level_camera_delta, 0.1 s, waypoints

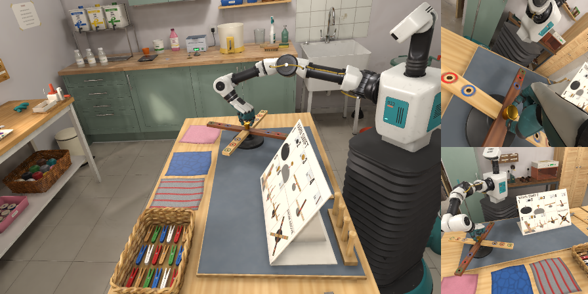R 66 651 1291, 2 100 0, 88 -2 -48, 16, tips 14 26 124, 16 68 126, 6 45 63, -10 42 56, -22 42 51. Base. Camera 770, -5 51 86, 100 10 0

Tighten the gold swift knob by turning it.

R501501502500509500503t500497500i500503500m500499501r501500500l501499501 B500499500
